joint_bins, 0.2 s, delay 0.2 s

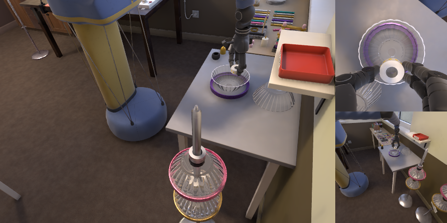R joints 94 18 -113 81 -69 7 29, 861 -58 854, 0 0 -100, -56 83 0, 49, tips 0 -37 176, 15 34 178, -15 36 178. Torso joints 734. Base. Camera 1082 -972 1500, -42 56 -71, 85 51 -10

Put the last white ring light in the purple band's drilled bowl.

127 130 128 131 129 125 129 57 128 128 128 128 128 128 128 128 128 128 128 128 128
